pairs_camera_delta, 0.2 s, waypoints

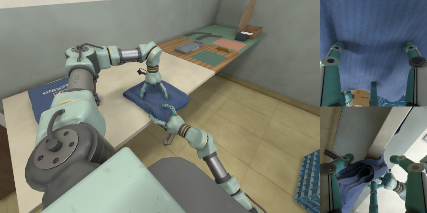R -9 45 631, -71 -37 60, -12 -78 -62, 94, tips 0 -60 147, 44 26 147, -46 27 147. L -37 -80 734, 0 70 71, 0 -71 70, 142, tips 0 82 147, 71 -41 147, -71 -41 146. Base. Head 45 45. Camera 1287, 0 -70 -71

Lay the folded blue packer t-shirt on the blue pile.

R: position x=+1 y=+0 z=-3 grip=-19 thumb thumb_x=+0 thumb_y=+9 thumb_z=+0 index index_x=-10 index_y=-6 index_z=+0 middle middle_x=+10 middle_y=-6 middle_z=+0 | L: position x=-1 y=+3 z=+2 rotation rx=-0.3 ry=+0.0 rz=+0.0 thumb thumb_x=+0 thumb_y=-2 thumb_z=+1 index index_x=-2 index_y=+0 index_z=+1 middle middle_x=+0 middle_y=+0 middle_z=+0 | base forward=+0 left=+0 turn_left=+0.0 | head pan=-0.1 tilt=+0.0
